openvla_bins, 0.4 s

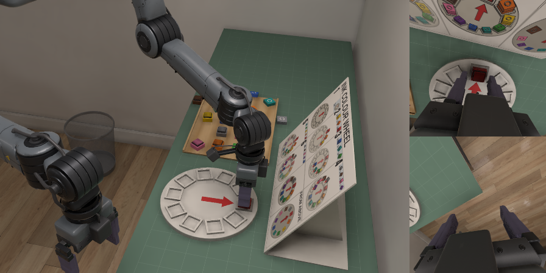R -211 225 822, -2 79 61, -53 51 -68, 94. L 103 147 1111, -2 79 61, -18 60 -78, 46. Base. Camera 1641, 2 -79 -61

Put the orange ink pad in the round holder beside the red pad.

128 128 128 128 128 128 255 114 82 164 127 133 132 124 128 128 128
